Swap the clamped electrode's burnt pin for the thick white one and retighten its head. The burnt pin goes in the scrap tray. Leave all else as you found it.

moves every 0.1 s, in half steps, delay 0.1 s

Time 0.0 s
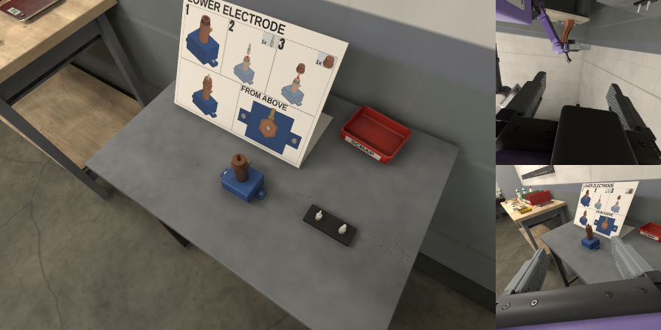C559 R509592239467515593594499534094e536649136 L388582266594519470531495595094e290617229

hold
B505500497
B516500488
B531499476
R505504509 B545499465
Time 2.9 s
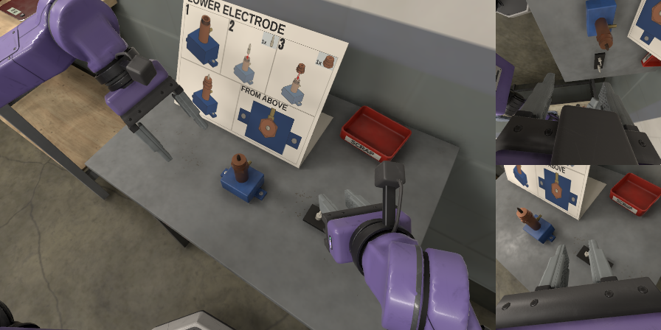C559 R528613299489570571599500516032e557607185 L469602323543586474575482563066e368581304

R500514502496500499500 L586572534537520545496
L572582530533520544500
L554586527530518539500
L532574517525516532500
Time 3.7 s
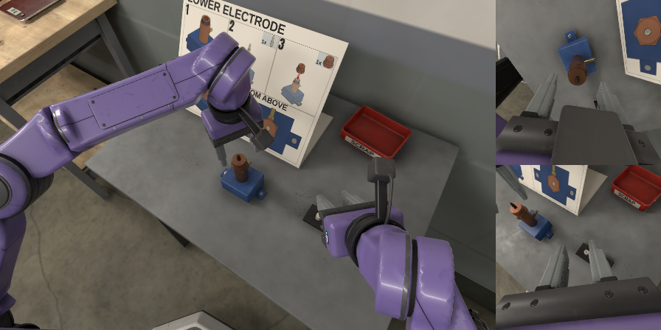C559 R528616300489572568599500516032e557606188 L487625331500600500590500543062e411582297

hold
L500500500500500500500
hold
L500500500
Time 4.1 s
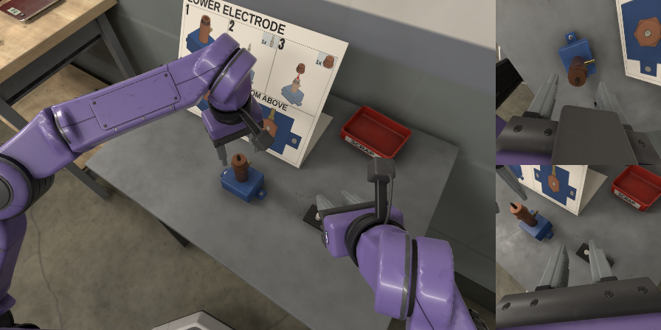C559 R528616300489572568599500516032e557606188 L486625331500600500590500543059e411582296

hold
hold
L500514498500500500497
L498530498500500500491
L498544500
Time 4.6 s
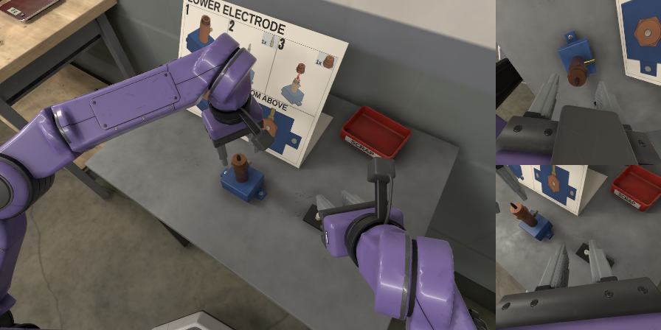C559 R528616300489572568599500516032e557606188 L486625331500600500590500543056e411582297

L498548500500500500496
L498544498e488504510
L498538498e489504508
L498522500e493502505
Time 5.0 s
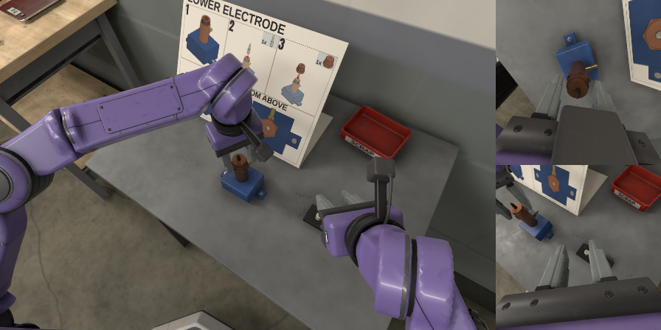C559 R528616300489572568599500516032e557606188 L486634331500600500590501543046e409584299

L498510500500500498500e496500501
Le498498500
L500498500500500500460
L500498500500500500460
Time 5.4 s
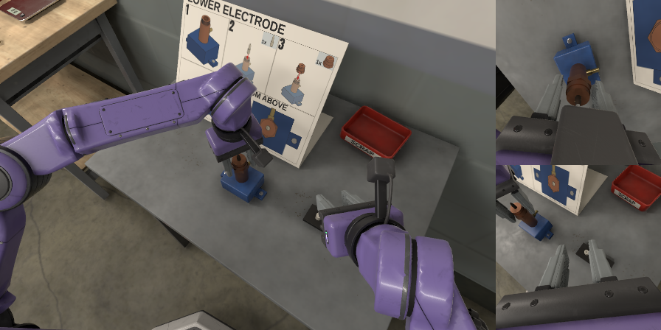C559 R528616300489572568599500516032e557606188 L486637330500600500590500543046e408584300

L500500500500500500460
hold
hold
hold
L500500500500456500500
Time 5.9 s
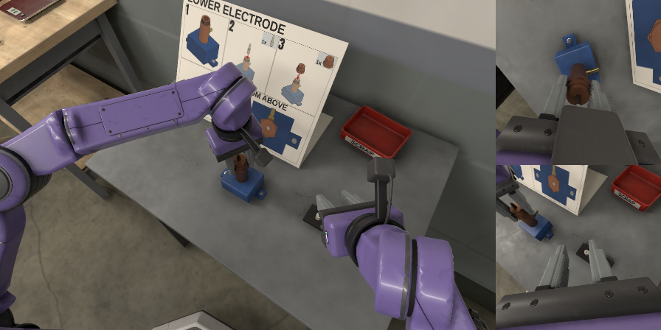C559 R528616300489572568599500516032e557606188 L486636330500600500590500543034e408584300

L500500500500412500500
L500500500500380500500
L500500500500374500500
L500500500500376500500
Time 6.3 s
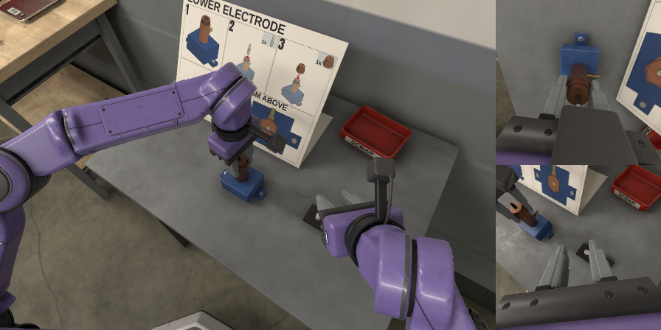C559 R528616300489572568599500516032e557606188 L486636331500600500556500583035e408584299

L498500500500376500500
L498500500500376500500e504490488
L498500500500376500500
L498500500500376500500
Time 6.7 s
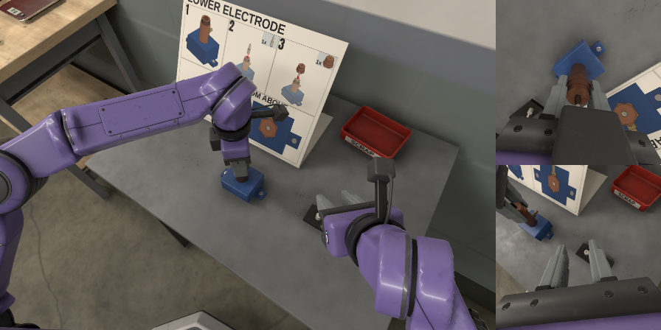C559 R528616300489572568599500516032e557606188 L486636331500600500481500598034e408583298

L498500500500376500500
L498500498500376500500
L498500498500376500500
L498500498500376500500e507488485
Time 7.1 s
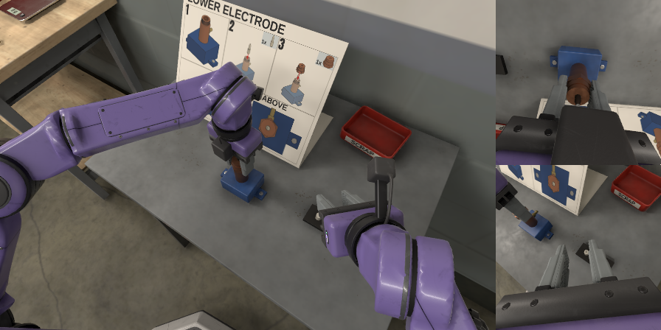C559 R528616300489572568599500516032e557606188 L486636331500600500417500556034e409581296

L500500498500378500500
L500500498500378500500
L500500498500376500500
L500500498500376500500
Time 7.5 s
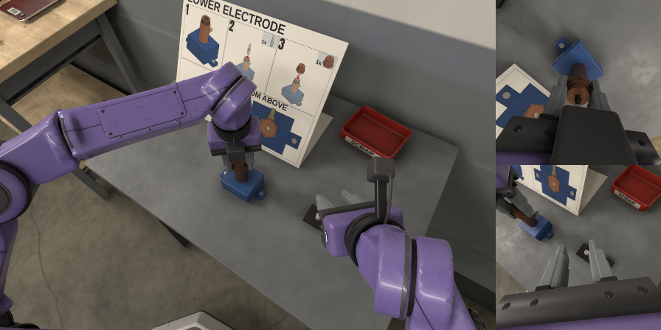C559 R528616300489572568599500516032e557606188 L486636331500600500402500481034e411580294

L500500498500376500500e507490483
L500500498500376500500
L500500498500376500500
L500500498500376498500
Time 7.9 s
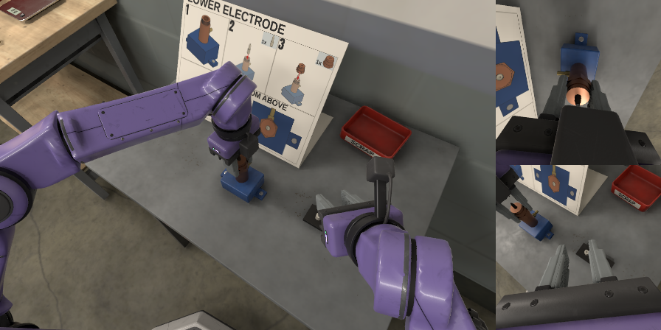C559 R528616300489572568599500516032e557606188 L486636331500600500444500417034e412578291

L500500498500378498500e512490478
L500500498500378500500
L500500500500384500500
L500500500500420500500
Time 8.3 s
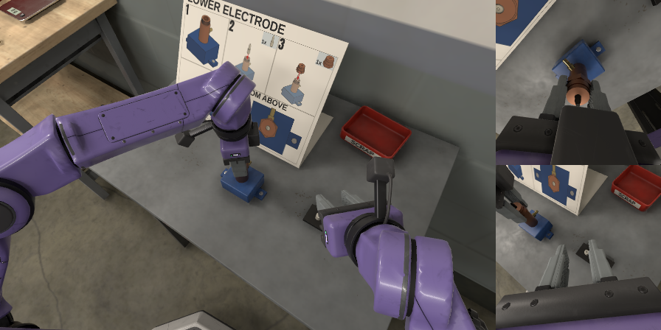C559 R528616300489572568599500516032e557606188 L486636331500600500519500402034e414577288

L500500500500460500500
hold
hold
hold
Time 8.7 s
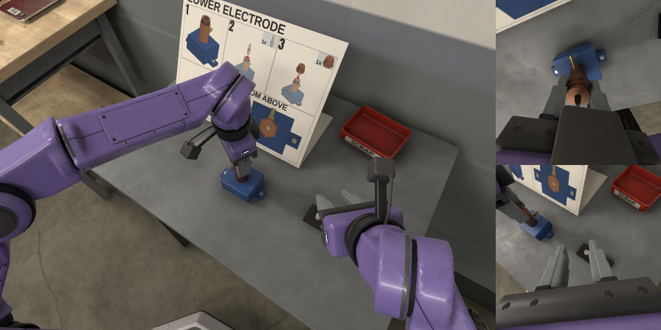C559 R528616300489572568599500516032e557606188 L486636331500600500544500410034e415576286

L500500500500500500514
L500500500500500500512
hold
L500500500
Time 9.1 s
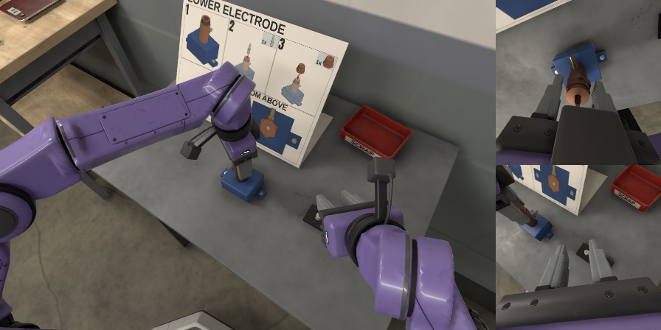C559 R528616300489572568599500516032e557606188 L486636331500600500544500410046e415576286

L500500500500526500500
L500500500500570500500
L500500500500608500500
L500500500500626500500
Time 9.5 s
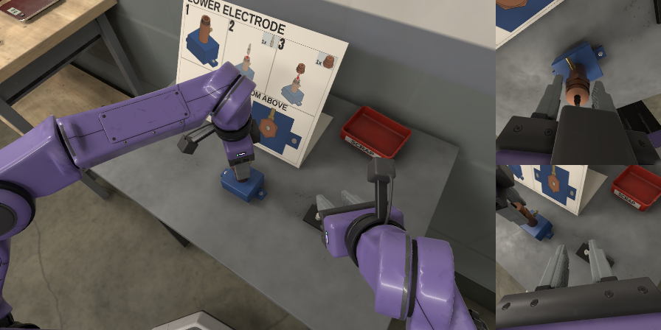C559 R528616300489572568599500516032e557606188 L486636330500600500519500402046e414576287

L500500500500632500500
L500500500500632500500e491506515
L500500500500632500500
L500500500502632500500
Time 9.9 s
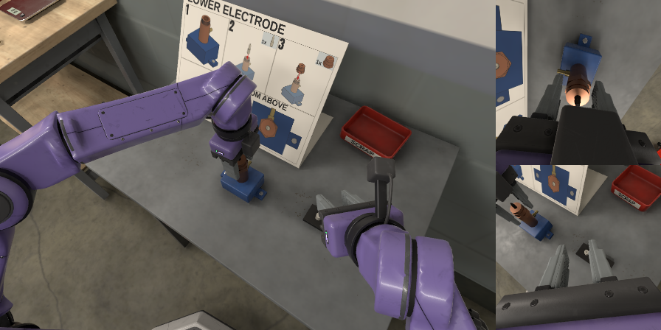C559 R528616300489572568599500516032e557606188 L486636331500600500441500420046e412578291

L500500500500632500500
L498500500500632500500
L498500500500632500500
L500500500500632500500
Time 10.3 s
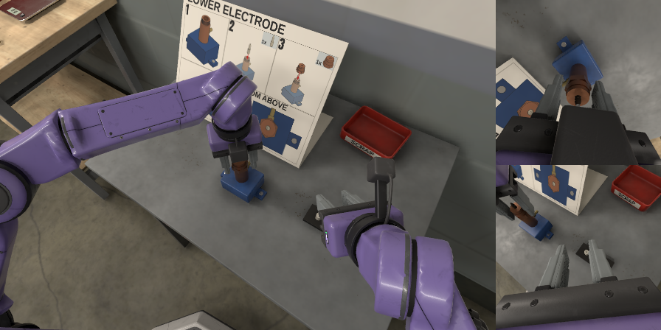C559 R528616300489572568599500516032e557606188 L486636330500600500400500491046e411580294

L500500500500632500500e497506508
L500500500500630500500
L500500500500630500500
L500500500500632500500
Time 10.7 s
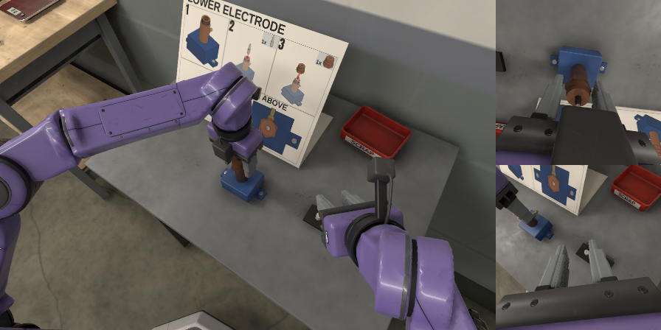C559 R528616300489572568599500516032e557606188 L486636330500600500426500567046e410581296

L500498500500632500500
L500500500500632500500
L500500500500632500500
L500500500500632500500e497504506
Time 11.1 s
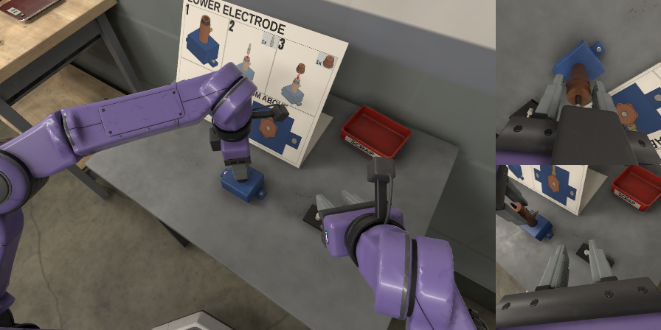C559 R528616300489572568599500516032e557606188 L486636330500600500501500600046e409583298

L500500500500606500500
L500500500500562500500
hold
hold
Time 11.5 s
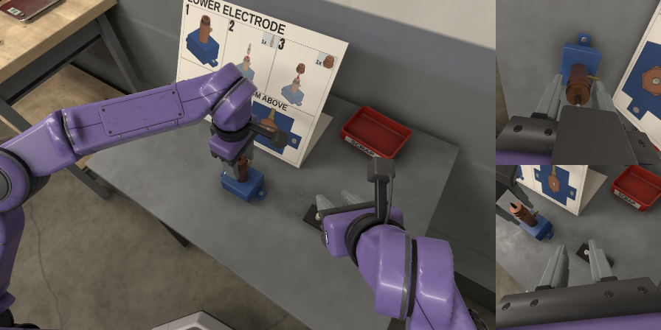C559 R528616300489572568599500516032e557606188 L486636330500600501556500583046e408583299

L498500500500500500460
L498500500500500500460
L498500500500500500465
hold
L500500500500474500500
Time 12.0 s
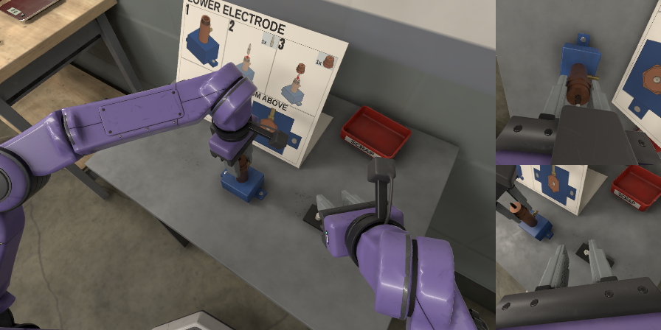C559 R528616300489572568599500516032e557606188 L486636331500600500556500583035e408583299

L500500500500430500500
L500500500500392500500
L498500500500374500500
L498500500500368500500e502490488
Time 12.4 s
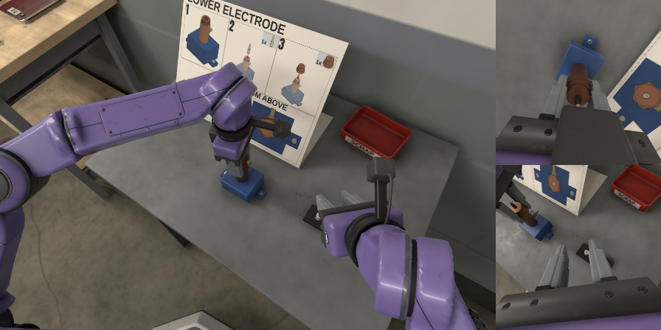C559 R528616300489572568599500516032e557606188 L486636331500600500524500597034e408583299

L498500500500368500500
L498500500500368500500
L498500500500368500500
L498500498500368500500
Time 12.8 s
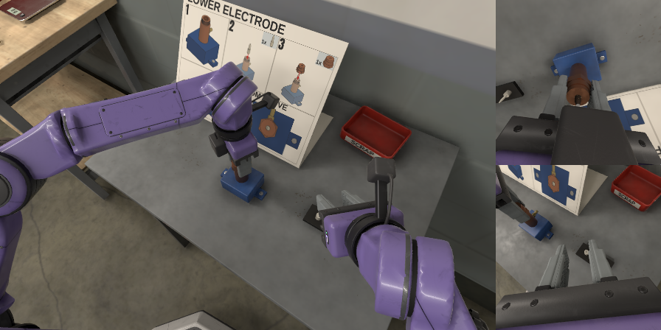C559 R528616300489572568599500516032e557606188 L486636331500600500444500583034e409582297

L498500498500368500500e505488485
L500500498500368500500
L500500498500368500500
L500500498500368500500
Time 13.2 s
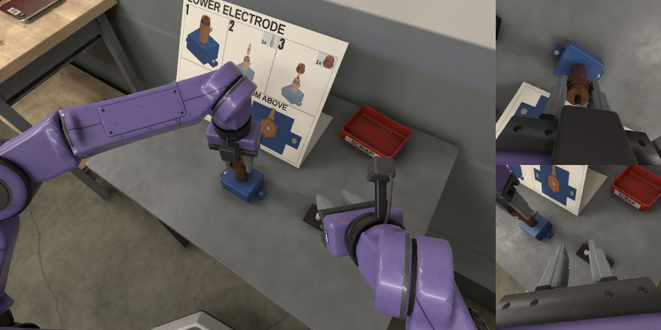C559 R528616300489572568599500516032e557606188 L486636331500600500401500514034e410580295

L500500498500368500500
L500500498500368500500e507488481
L500500498500368500500
L500500498500368500500
